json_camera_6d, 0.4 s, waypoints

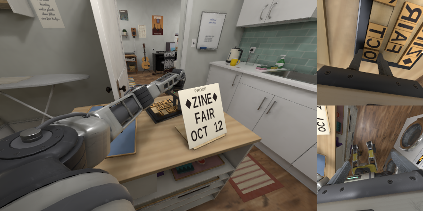R 299 -2 -26, 0 85 52, 71 37 -60, 110. L 120 5 695, 6 84 54, -47 -46 76, 39. Base. Head 45 32. Camera 414, 0 -85 -52
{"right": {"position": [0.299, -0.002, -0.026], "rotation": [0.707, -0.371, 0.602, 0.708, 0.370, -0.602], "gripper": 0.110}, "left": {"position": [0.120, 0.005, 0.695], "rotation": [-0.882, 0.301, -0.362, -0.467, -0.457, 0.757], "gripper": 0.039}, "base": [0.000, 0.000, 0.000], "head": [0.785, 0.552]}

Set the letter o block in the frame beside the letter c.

{"right": {"position": [0.299, -0.002, -0.026], "rotation": [0.707, -0.371, 0.602, 0.708, 0.370, -0.602], "gripper": 0.110}, "left": {"position": [0.120, 0.010, 0.699], "rotation": [-0.882, 0.302, -0.361, -0.466, -0.457, 0.757], "gripper": 0.033}, "base": [0.000, 0.000, 0.000], "head": [0.784, 0.552]}
